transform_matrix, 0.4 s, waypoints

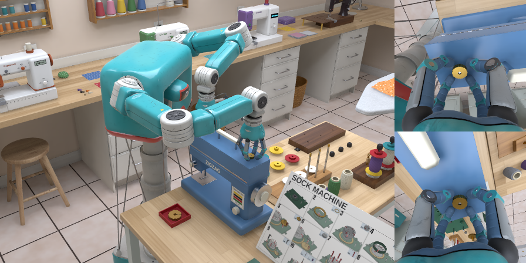R 486 -226 295, 1 0 -100, 98 -20 1, 33, tips 0 -23 123, 23 0 123, 0 23 123, -23 0 123. L 279 -88 294, 1 0 -100, 100 6 1, 32, tips 0 23 123, 23 0 123, 0 -23 123, -23 0 123. Base. Camera 702 -1425 1058, -29 83 -49, 95 33 0
right matrix: 0.202 0.979 0.008 0.486 0.979 -0.202 0.003 -0.226 0.005 0.008 -1.000 0.295; gripper: 0.033; thumb: 0.000 -0.023 0.123; index: 0.023 0.000 0.123; middle: 0.000 0.023 0.123; ring: -0.023 0.000 0.123
left matrix: -0.059 0.998 0.010 0.279 0.998 0.059 -0.001 -0.088 -0.002 0.010 -1.000 0.294; gripper: 0.032; thumb: 0.000 0.023 0.123; index: 0.023 0.000 0.123; middle: 0.000 -0.023 0.123; ring: -0.023 0.000 0.123
base: 0.000 0.000 0.000

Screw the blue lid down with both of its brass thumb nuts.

right matrix: 0.283 0.959 0.007 0.487 0.959 -0.283 0.003 -0.226 0.005 0.006 -1.000 0.294; gripper: 0.018; thumb: 0.000 -0.015 0.124; index: 0.015 0.000 0.123; middle: 0.000 0.016 0.123; ring: -0.015 0.000 0.123
left matrix: 0.022 1.000 0.009 0.277 1.000 -0.022 -0.002 -0.088 -0.001 0.009 -1.000 0.294; gripper: 0.008; thumb: 0.000 0.015 0.123; index: 0.014 0.000 0.123; middle: 0.000 -0.015 0.123; ring: -0.015 0.000 0.123
